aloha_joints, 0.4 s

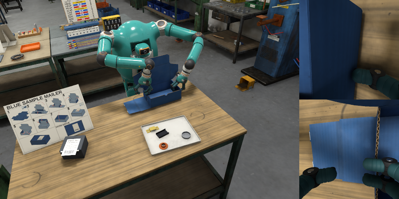R joints 87 42 -77 86 88 -99 -26, 465 -156 921, -13 -26 -96, 1 97 -26, 32, tips 0 -25 130, 12 25 131, -12 25 131. L joints 74 54 -78 89 106 -57 -50, 471 114 846, -7 -45 -89, 1 89 -45, 9, tips 0 12 127, 12 -15 130, -12 -14 131. Torso joints 486. Base. Camera 1585 -542 1739, -75 29 -59, 41 91 -7
[1.290, 0.945, -1.367, 1.559, 1.844, -0.998, -0.877, 0.08, 0.000, 0.012, 0.127, 0.012, -0.015, 0.130, -0.012, -0.014, 0.131, 1.525, 0.731, -1.351, 1.506, 1.542, -1.736, -0.459, 0.26, 0.000, -0.025, 0.130, 0.012, 0.025, 0.131, -0.012, 0.025, 0.131, 0.486, 0.000, 0.000, 0.000]

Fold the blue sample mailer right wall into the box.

[1.281, 0.942, -1.366, 1.553, 1.849, -0.997, -0.886, 0.00, 0.000, 0.010, 0.126, 0.012, -0.013, 0.129, -0.012, -0.012, 0.130, 1.552, 0.620, -1.257, 1.402, 1.575, -1.675, -0.457, 0.24, 0.000, -0.024, 0.129, 0.012, 0.023, 0.130, -0.012, 0.021, 0.130, 0.486, 0.000, 0.000, 0.000]
